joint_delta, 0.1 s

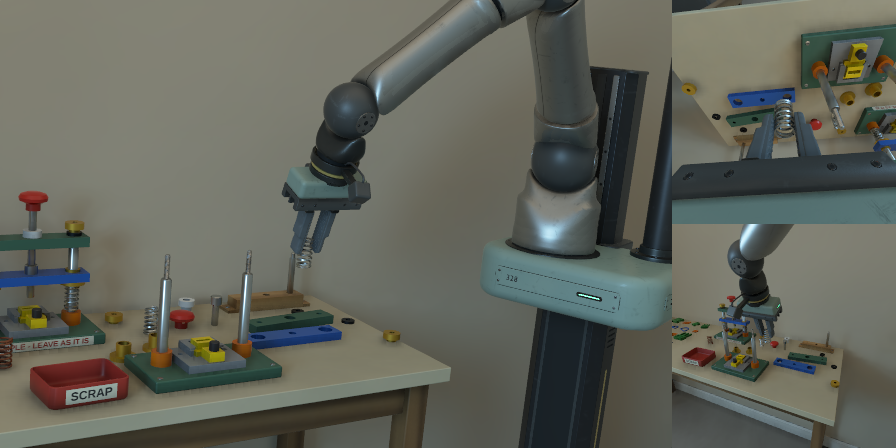R joints -15 37 -37 104 -1 47 95, 510 -189 996, -13 -35 -93, 93 -36 0, 23. Torso joints 579. Base. Camera 1640 654 1304, -80 -56 -19, -59 80 9

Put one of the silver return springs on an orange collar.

R543518506416506553466490
